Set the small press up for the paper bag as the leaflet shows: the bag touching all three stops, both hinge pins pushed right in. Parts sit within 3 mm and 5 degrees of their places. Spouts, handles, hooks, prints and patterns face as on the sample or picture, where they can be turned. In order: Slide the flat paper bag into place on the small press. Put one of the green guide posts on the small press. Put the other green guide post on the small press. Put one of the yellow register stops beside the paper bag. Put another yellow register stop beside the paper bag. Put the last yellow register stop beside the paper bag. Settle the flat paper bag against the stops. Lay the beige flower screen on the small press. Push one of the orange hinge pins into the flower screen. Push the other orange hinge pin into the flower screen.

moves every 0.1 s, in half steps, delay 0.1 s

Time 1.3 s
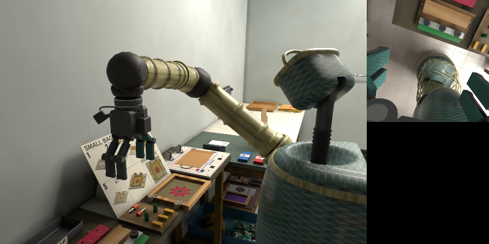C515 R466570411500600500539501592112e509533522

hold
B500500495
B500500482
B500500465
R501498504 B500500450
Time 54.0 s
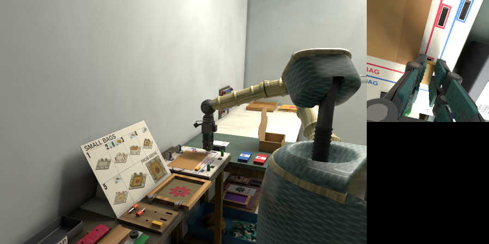C515 R530638640500600500543500590015e634545589

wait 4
R497506497
R494512499
R496516499
R500516500
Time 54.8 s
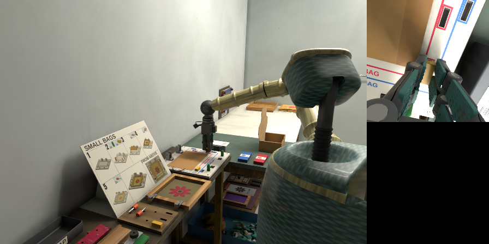C515 R530640640500600500543500590015e633546589

R500516498
R500522500
R498524500
R498524498
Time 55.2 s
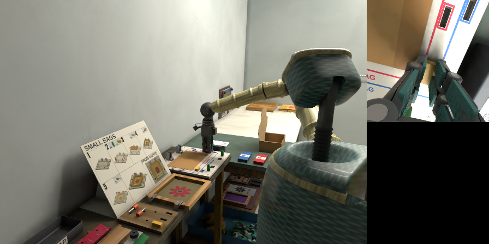C515 R530643640500600500543500590015e632546590

R500524498
hold
R500524498
hold
hold
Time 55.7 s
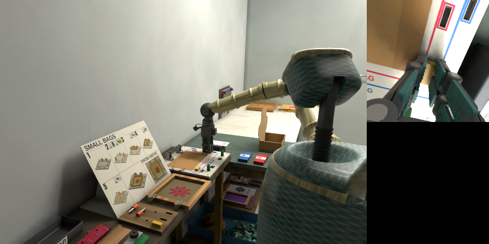C515 R530643640500600500543500590015e632546590

R498514498
R498504498498500500513
R498502498
hold
hold
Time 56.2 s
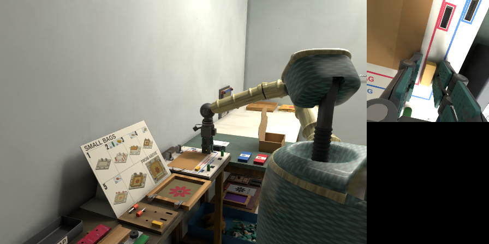C515 R530643640500600500543501590028e632546590

R502494500e505504503
R502478500e508498500
R501456496e508486492
R493436478e508474483
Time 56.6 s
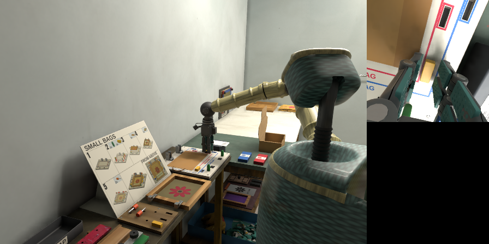C515 R530639640500600499543501590028e633545589

R484428453500500500506e505466479
R475452427e499464477
R467482407e491466477
R465498398e486470480
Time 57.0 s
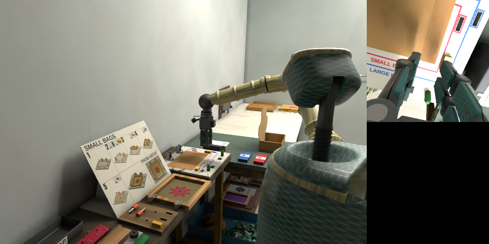C515 R525629625500600500543500590034e633538584

R468498397e484472480
R468498397500500500500e480472479
R468498397e476472478
R466500396e472472479
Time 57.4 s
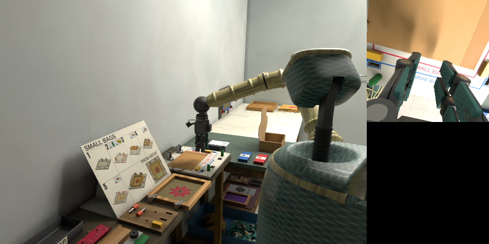C515 R518629603500600500543500590034e629531579

R467500399e468472479
R467498399e466472476
R467498399e463472473
R467498399e459472473
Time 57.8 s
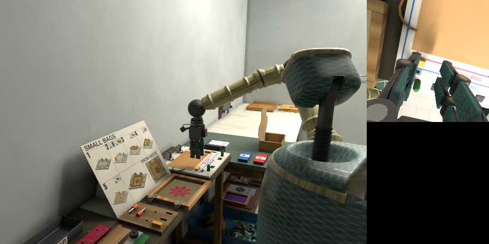C515 R510629580500600500543500590034e621524574

R465498398e457474472
R465500398e454474469
R468500397e452474467
R468498397e450476464
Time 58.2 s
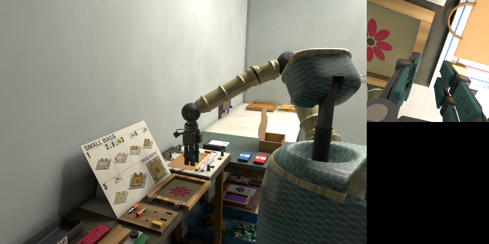C515 R502629555500600500543500590034e611518566

R465498398e449478462
R465498400500502500500e447478462
R465498398e445478459
R468498397e446480457
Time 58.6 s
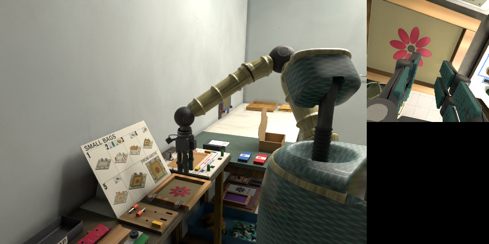C515 R495628532500600500543499590034e598512557

R467500399
R467500400
R465498400e445486451
R465498398e447490451
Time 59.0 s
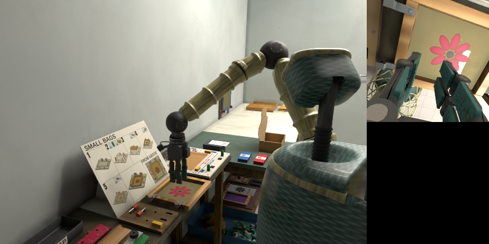C515 R488628513501600500543499590034e586508546

R467498399e446490449
R465498398e447490445
R465498400500500502500e447492443
R467500399e447496441
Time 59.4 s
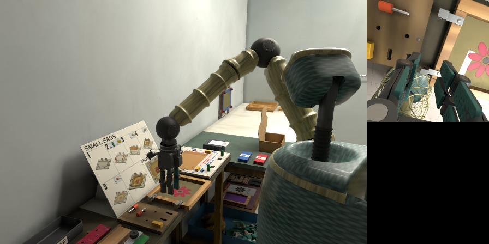C515 R481628490500600500543500590034e573506533

R467500400
R466504402
R469510409
R479522436e459510462
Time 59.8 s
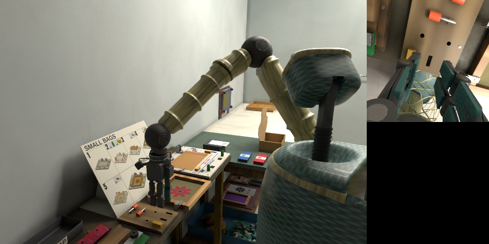C515 R474629469500600500543500590034e562506518

R490530469
R496520491
hold
hold
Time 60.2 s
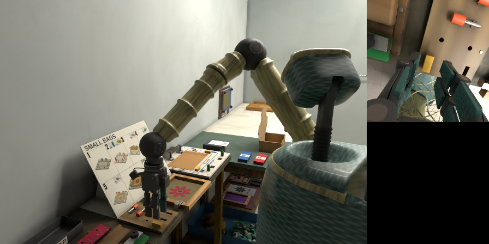C515 R473634465500600500543500590034e558507516

hold
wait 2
R500500500
R500502502
hold
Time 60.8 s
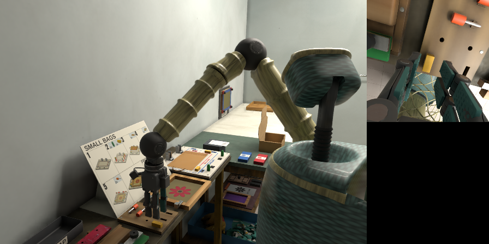C515 R473634465500600500543500590034e558507516

hold
hold
R502520500500500500493
R502542498
R502550498
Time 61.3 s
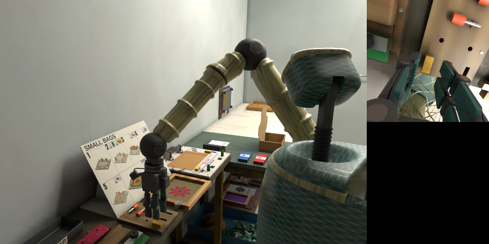C515 R473637465500600500543500590027e555509515

R502542500
R502524500
Re495506505
hold
